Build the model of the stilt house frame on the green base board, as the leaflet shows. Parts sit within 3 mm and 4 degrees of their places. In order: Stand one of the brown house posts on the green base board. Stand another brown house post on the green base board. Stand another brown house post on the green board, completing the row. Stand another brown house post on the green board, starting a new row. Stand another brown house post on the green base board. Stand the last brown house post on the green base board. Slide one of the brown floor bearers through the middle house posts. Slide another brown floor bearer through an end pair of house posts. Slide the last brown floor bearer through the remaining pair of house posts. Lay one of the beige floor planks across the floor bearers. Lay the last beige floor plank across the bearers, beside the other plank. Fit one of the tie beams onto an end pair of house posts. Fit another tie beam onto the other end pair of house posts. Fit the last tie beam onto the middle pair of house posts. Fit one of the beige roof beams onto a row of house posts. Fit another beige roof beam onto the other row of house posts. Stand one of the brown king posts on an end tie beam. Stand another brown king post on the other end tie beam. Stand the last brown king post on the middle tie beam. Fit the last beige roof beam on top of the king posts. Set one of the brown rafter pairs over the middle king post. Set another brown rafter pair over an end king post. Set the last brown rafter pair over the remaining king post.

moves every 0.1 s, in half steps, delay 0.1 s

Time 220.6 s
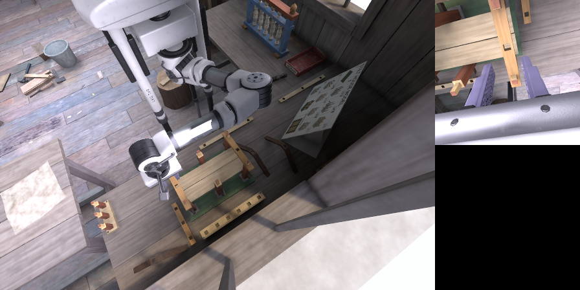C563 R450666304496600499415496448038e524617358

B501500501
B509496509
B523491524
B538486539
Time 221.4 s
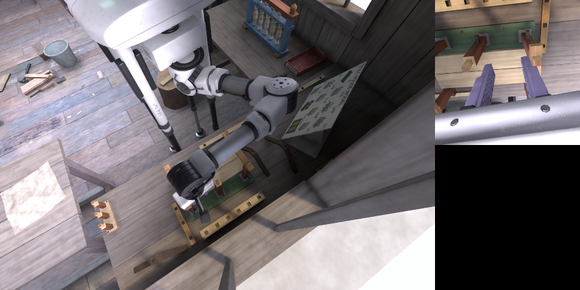C563 R483666286496600499425496434038e545617352

hold
R498496504
hold
hold
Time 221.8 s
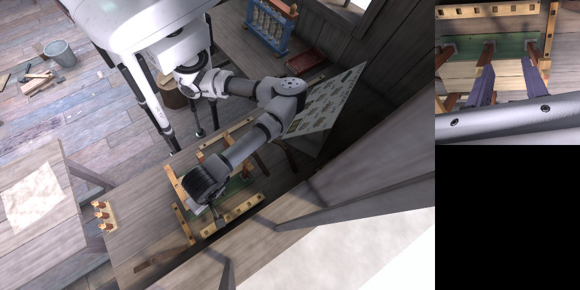C563 R484665286497600498425496434038e547617352

hold
hold
hold
hold
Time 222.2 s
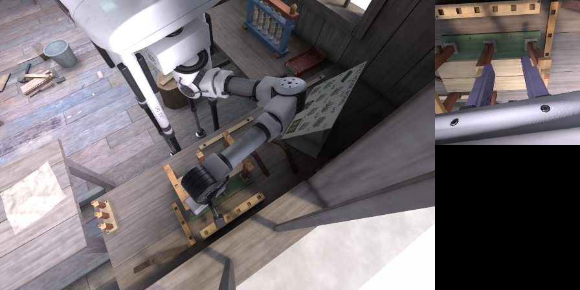C563 R484666286497600498425496434038e547617352

hold
R478498504502504500500
R450496505506510502500
R420502502508516504500
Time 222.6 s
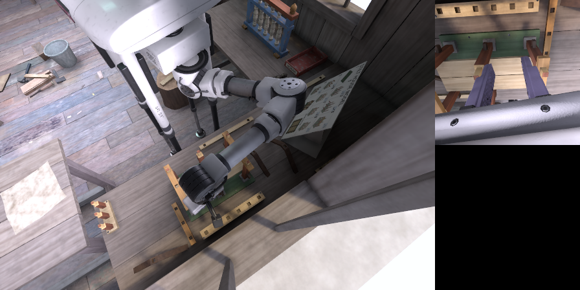C563 R479665287496600500423497436038e545616349

R404514494510520506500
R402532476512524508500
R411548460512524512500
R419562454510512512500
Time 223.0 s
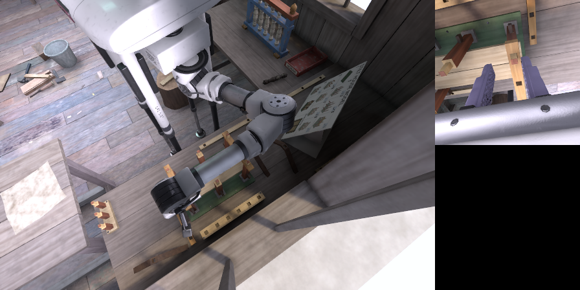C563 R458673281490599510414496450038e534620334

R423572463508500510500
R422580477508488508500
R424584487508478508500
R430590495508474508500e471560469
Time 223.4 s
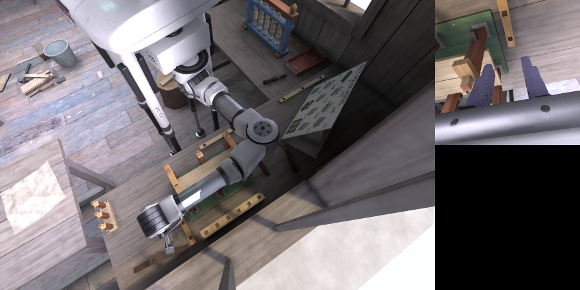C563 R443687277484597516418495443038e524630323

R442596499508478508500
R474602498508488506500
R508602494510502506500
R540592493510514506500
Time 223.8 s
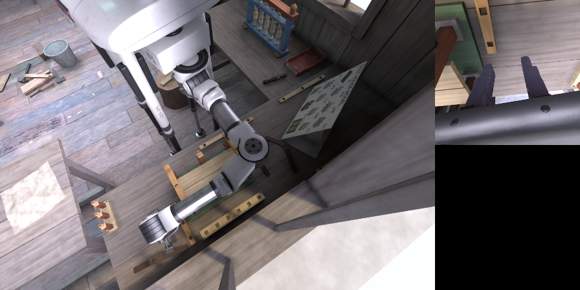C563 R437708276478595521423496436038e521643319

R556580493508522506500
R552564495504520504500
R536548497502514502500
R516526498
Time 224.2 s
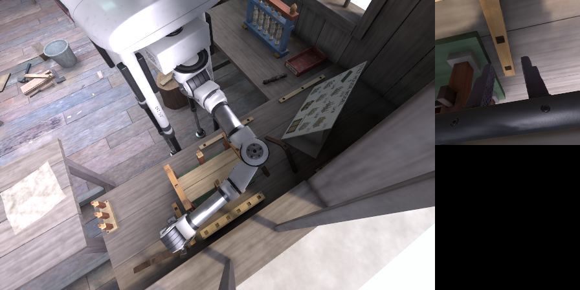C563 R446722275478594527416496446038e523651321

hold
hold
hold
hold
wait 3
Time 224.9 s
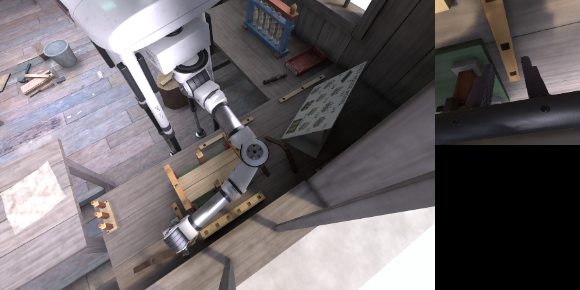C563 R447723275478594527415496447038e523652321

R498516500502500500500
R498534502
R498548502
R500550500
R500542500
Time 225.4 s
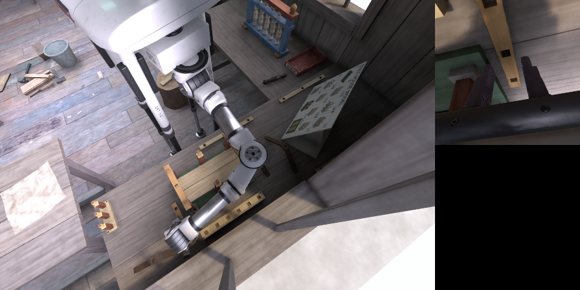C563 R447732275478593528415496447038e521656321

R500530500
R500516500
hold
hold
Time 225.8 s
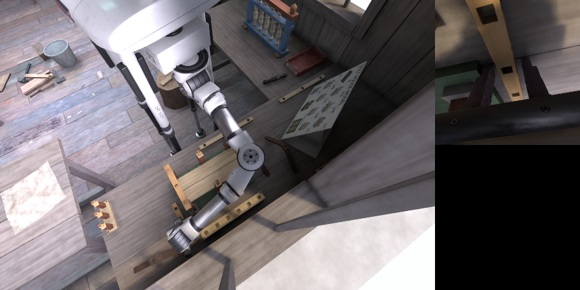C563 R447736275478594528415496447038e520658321

R502500500500500500462
hold
R500500500
hold
hold
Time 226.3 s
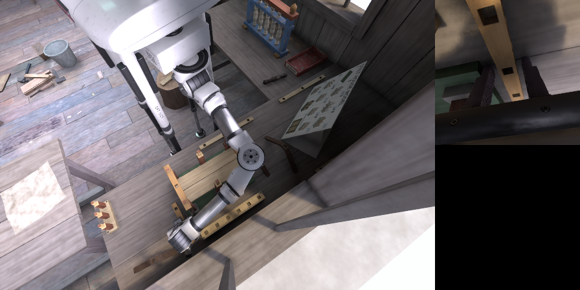C563 R447736275478593528415496447024e520658321

hold
hold
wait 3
R500478500
R496452502498500500500
